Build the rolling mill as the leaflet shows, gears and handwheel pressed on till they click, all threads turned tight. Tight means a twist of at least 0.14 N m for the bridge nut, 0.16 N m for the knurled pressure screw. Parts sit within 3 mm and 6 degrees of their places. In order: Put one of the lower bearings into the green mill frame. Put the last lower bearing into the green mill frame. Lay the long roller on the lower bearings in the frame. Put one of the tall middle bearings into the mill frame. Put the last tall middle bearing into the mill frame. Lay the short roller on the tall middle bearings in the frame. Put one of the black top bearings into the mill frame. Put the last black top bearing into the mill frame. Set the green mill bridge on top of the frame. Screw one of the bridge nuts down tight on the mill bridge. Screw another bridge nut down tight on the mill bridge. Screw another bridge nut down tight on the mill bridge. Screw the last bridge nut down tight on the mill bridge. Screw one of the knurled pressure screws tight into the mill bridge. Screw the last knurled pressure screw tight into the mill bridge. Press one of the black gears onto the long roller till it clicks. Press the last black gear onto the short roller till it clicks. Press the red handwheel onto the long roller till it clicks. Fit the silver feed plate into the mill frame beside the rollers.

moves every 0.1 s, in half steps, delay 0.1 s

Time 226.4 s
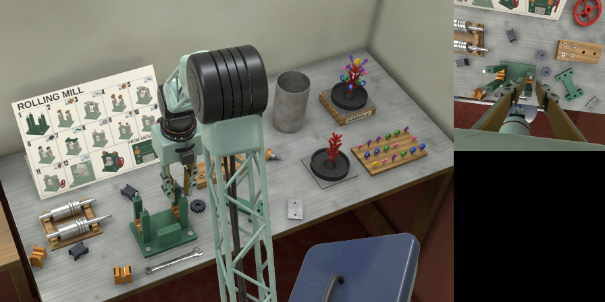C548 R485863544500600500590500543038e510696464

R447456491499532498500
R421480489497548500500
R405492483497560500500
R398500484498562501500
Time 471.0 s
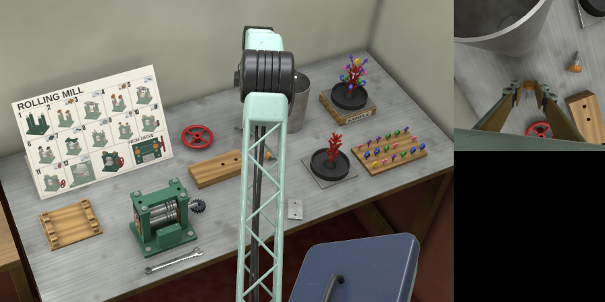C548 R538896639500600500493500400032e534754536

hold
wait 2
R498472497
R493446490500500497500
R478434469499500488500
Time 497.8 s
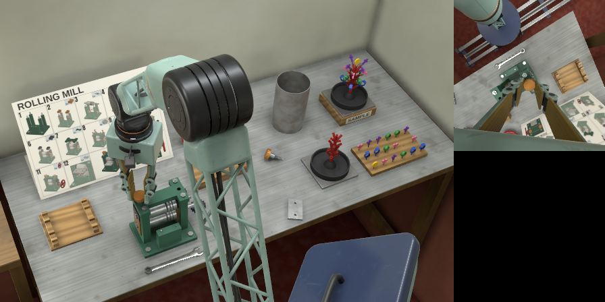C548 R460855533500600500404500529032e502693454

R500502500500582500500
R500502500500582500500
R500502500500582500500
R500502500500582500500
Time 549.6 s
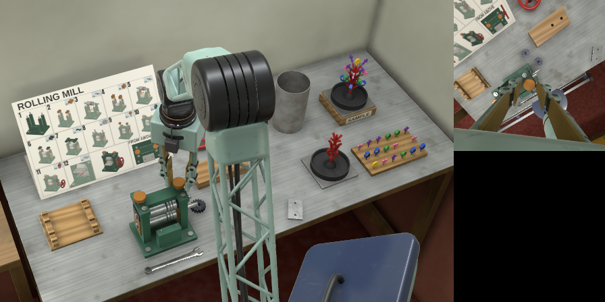C548 R485854544500600500598500481042e512693459

R500500500500422500500
R500500500500422500500
R500500500500422500500
R500500500500422500500
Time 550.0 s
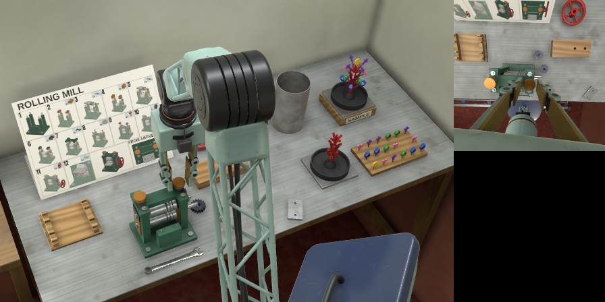C548 R485855544500600500591500540042e512693459

R500500500500422500500
R500500500500422500500
R500500500500422500500
R500500500500422500500
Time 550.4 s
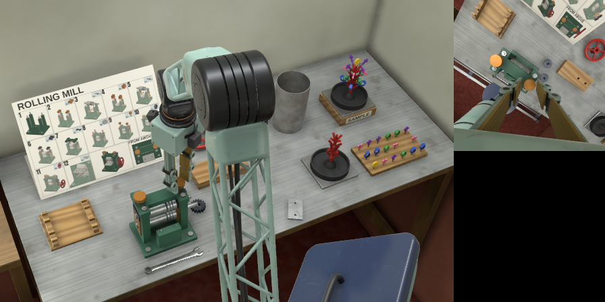C548 R485854544500600500552500585042e512693459

R500500500500420500500
R500500500500420500500
R500500500500422500500
R500500500500422500500
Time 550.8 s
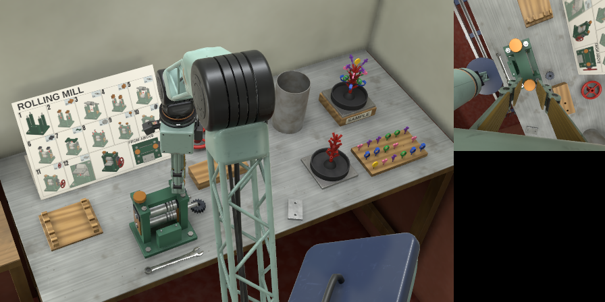C548 R485854545500600500494500600042e512693459

R500500500501422502500
R500500500501422502500
R500500500502422499500
R500500500502422499500
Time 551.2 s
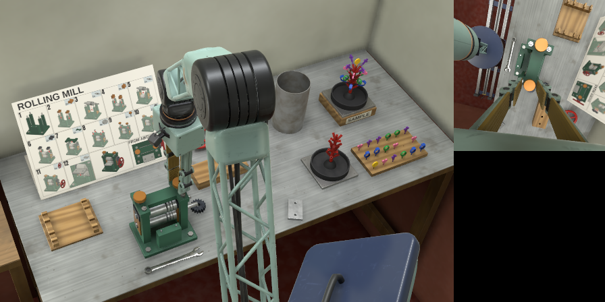C548 R485854544499600500439500579042e512693459

R500500500500422500500
R501500502500422500500
R498500501500422500500
R500500500500422500500
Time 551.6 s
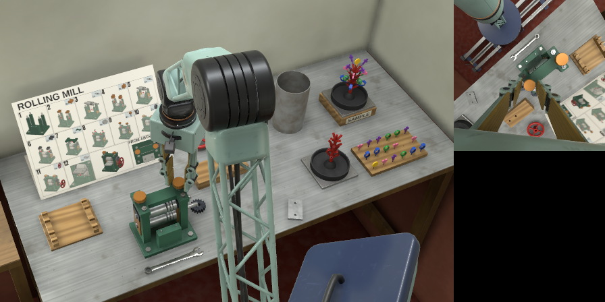C548 R485855545500600500405500530042e512693459

R500500500500444500500
R500500500500478500500
hold
R500500500500502500482
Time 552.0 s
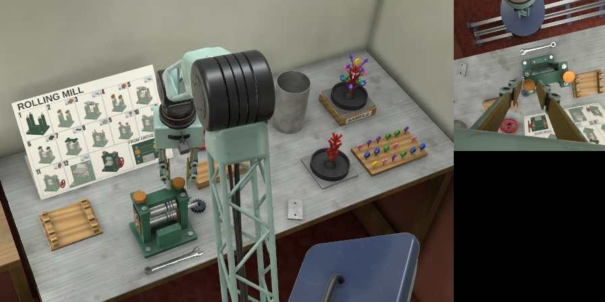C548 R485855545500600500400500490042e512693459

hold
hold
hold
hold
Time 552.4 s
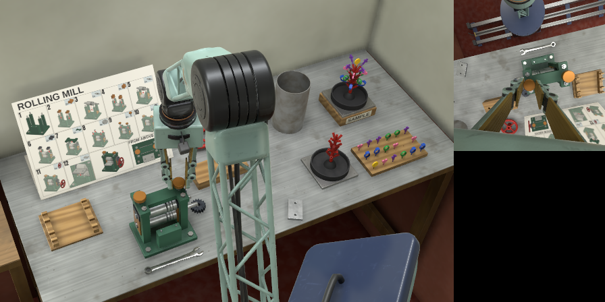C548 R485855545500600500400500491033e512693459

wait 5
R500498500
hold
hold
R500498500500534500500
R500498500500568500500
R500498500500582500500
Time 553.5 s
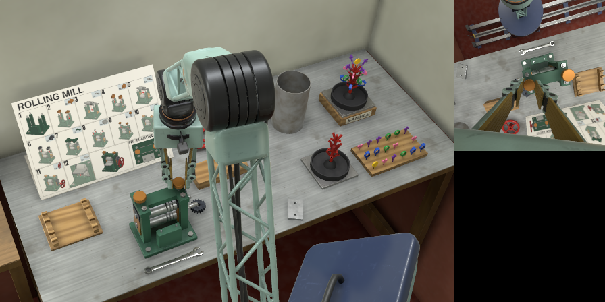C548 R485855545500600500400500501032e512693459

R500498500500582500500
R500498500500582500500
R500498500500580500500
R500498500500580500500
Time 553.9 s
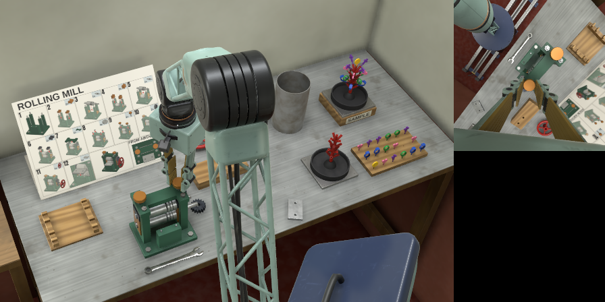C548 R485855545500600500420500559032e512693459

R500498500500582500500
R500498500500582500500
R500498500500580500500
R500498500500580500500
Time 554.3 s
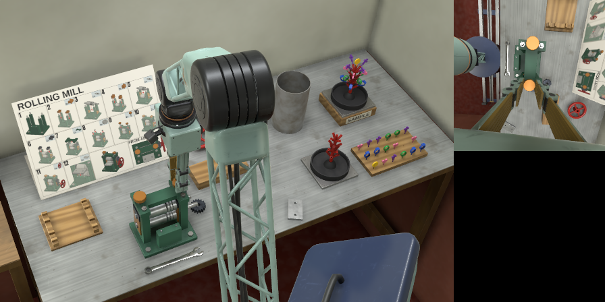C548 R485855545500600500470500595032e512693459

R500498500500582500500
R500498500500582500500
R502498499500582500500
R502498499500582500500
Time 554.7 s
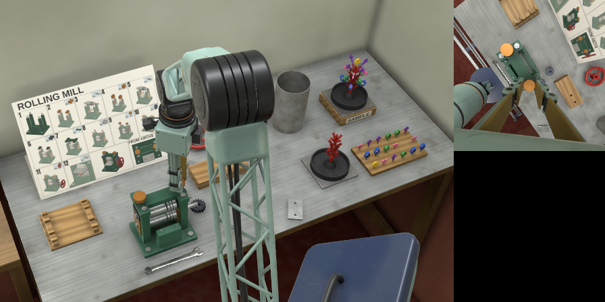C548 R485855545500600500531500595032e512693459

R502498499500582500500
R500498500500580500500
R500498500500580500500
R500496497500580500500
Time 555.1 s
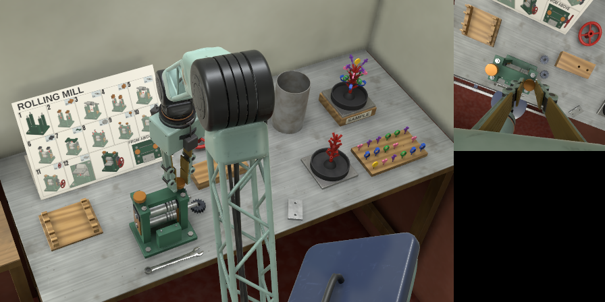C548 R485855545500600500581500559032e512694459

R500496497500582500500
R500496497500582500500
R499496498500582500500
R499496498500582500500
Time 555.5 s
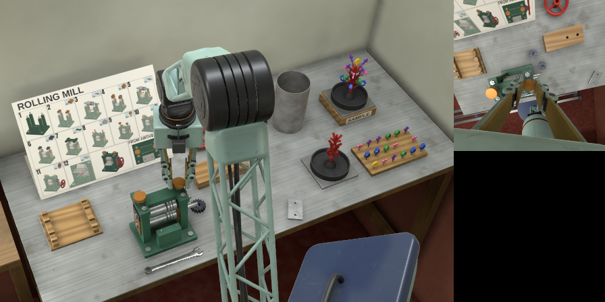C548 R485855545500600500600500501032e512693459

R499496498498580501500
R499496498498580501500
R499496498500582500500
R499496498500582500500
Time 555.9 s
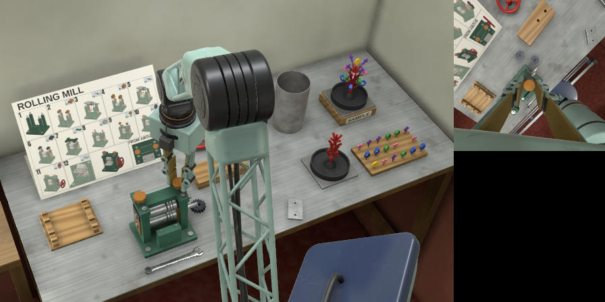C548 R485855545500600500582500442032e512694459

R499496498500582500500
R499496498500582503500
R499496498500580503500
R499496498500580500500
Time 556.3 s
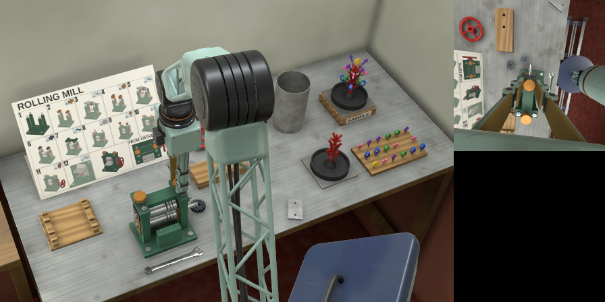C548 R485855545500600500532500405032e512693459

R499496498500582500500
R499496498500582500500
R499496498501580502500
R499496498500580500500
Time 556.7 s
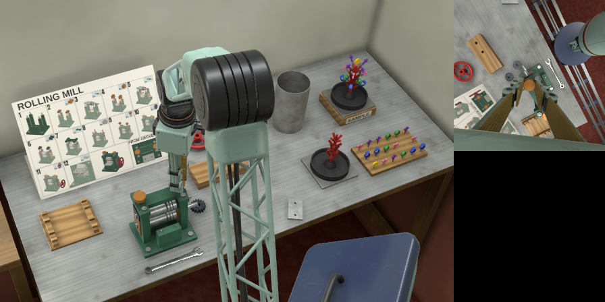C548 R485855545500600500470500404032e512694459

R500496500500582500500
R500496500501582502500
R500496500501562502510
R500496500500530500500
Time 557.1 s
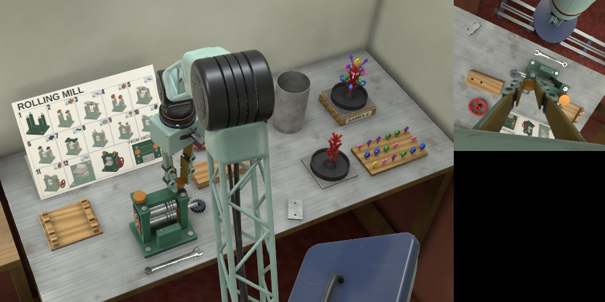C548 R485855545500600500420500440032e512693459

hold
hold
hold
hold
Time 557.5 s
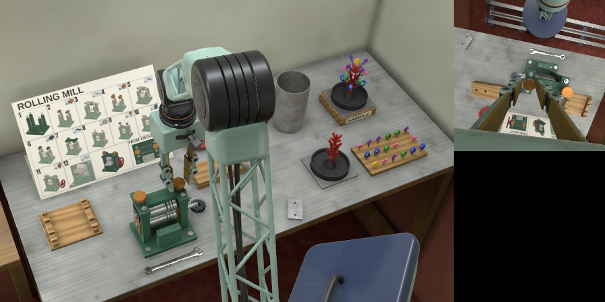C548 R485854545500600500413500451042e512693459

R499500498500490500500
R500502500500476500500
R500502500500458500500
R500502500500436500500
